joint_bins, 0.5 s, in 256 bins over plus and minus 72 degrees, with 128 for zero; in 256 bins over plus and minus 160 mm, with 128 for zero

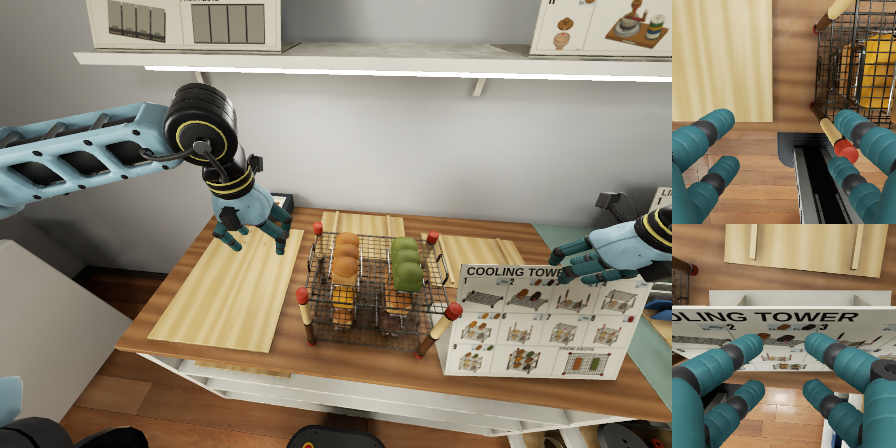R joints 128 93 -114 116 -90 90 -71, 424 -411 1162, 24 2 -97, 9 -100 0, 26, tips 18 -21 131, 19 21 131, -19 21 131, -19 -22 131. L joints 117 56 -95 123 -75 93 -23, 400 177 1207, 14 0 -99, 0 -100 0, 64, tips 18 40 131, 19 -40 131, -19 -40 131, -19 40 131. Torso joints 815. Base. Head 6 44. Camera 135 8 1519, 72 8 -69, 10 -99 0

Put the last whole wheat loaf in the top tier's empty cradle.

done
